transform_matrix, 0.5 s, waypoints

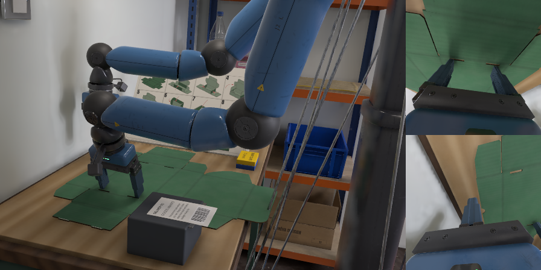R 615 -101 88, 0 0 -100, -100 9 0, 0. L 464 84 32, -3 -37 -93, 99 -12 1, 86. Base. Camera 85 902 437, 21 -93 -28, -97 -24 7
right matrix: -0.092 -0.996 0.000 0.615 -0.996 0.092 0.001 -0.101 -0.001 0.001 -1.000 0.088; gripper: 0.000
left matrix: 0.110 0.993 -0.035 0.464 0.921 -0.115 -0.372 0.084 -0.373 0.009 -0.928 0.032; gripper: 0.086
base: 0.000 0.000 0.000

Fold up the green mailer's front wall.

right matrix: -0.063 -0.998 -0.003 0.623 -0.998 0.063 0.000 -0.096 0.000 0.003 -1.000 0.035
left matrix: 0.054 0.998 -0.021 0.469 0.926 -0.058 -0.373 0.054 -0.373 0.001 -0.928 0.030; gripper: 0.094
